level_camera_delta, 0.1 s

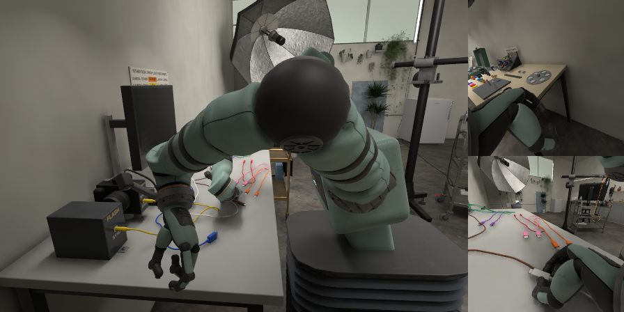R -36 425 885, -38 74 55, 83 0 56, 4, tips 16 25 91, 16 46 92, 5 37 60. L -110 282 305, -32 87 -38, -76 0 65, 13, tips 14 -22 90, 14 -57 92, 5 -37 62. Base. Camera 423, -1 27 96, 100 2 0

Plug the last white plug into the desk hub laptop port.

R500502501500500500496t502524484i505478482m500500497 L500500500500500500501t500500500i500500500m500500500 B500500500
